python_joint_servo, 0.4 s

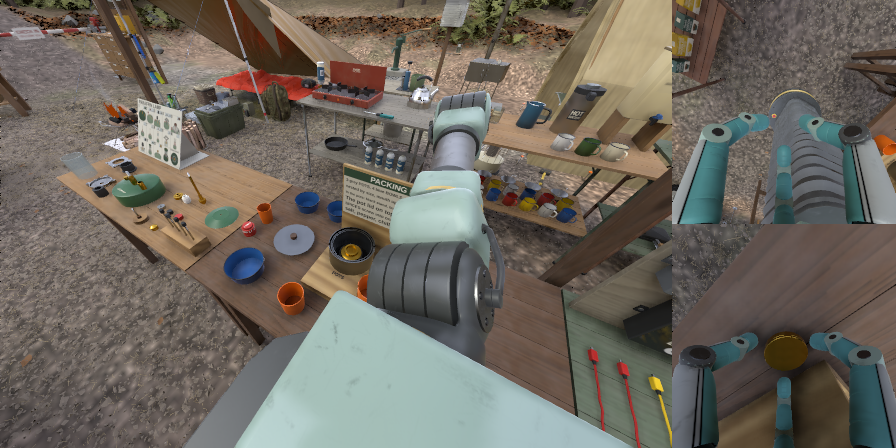R joints 145 76 110 83 25 36 -57, 31 -673 27, 1 13 -99, -35 93 12, 68, tips 0 -42 146, 36 21 147, -36 21 147. L joints 120 67 -93 123 -114 131 -19, 353 328 384, 0 0 -100, 86 -50 0, 40, tips 0 28 147, 24 -14 147, -24 -14 147. Torso joints 416. Base. Head -59 45. Camera 65 -72 673, 36 -60 -71, -86 -51 0
right.servo_j([2.533, 1.320, 1.917, 1.453, 0.430, 0.621, -0.989])
right.gripper.move(0.068)
right.move_thumb(0.000, -0.042, 0.146)
right.move_index(0.036, 0.021, 0.147)
right.move_middle(-0.036, 0.021, 0.147)
left.servo_j([2.090, 1.177, -1.624, 2.150, -1.994, 2.285, -0.339])
left.gripper.move(0.040)
left.move_thumb(0.000, 0.028, 0.147)
left.move_index(0.024, -0.014, 0.147)
left.move_middle(-0.024, -0.014, 0.147)
torso.move(0.416)
base.move(0.000, 0.000, 0.000)
head.move(-1.030, 0.787)

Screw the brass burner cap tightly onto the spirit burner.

right.servo_j([2.519, 1.343, 1.946, 1.435, 0.413, 0.606, -0.967])
right.move_thumb(0.000, -0.042, 0.147)
right.move_middle(-0.037, 0.021, 0.147)
left.servo_j([2.090, 1.176, -1.623, 2.150, -1.994, 2.285, -0.338])
left.move_thumb(0.000, 0.027, 0.147)
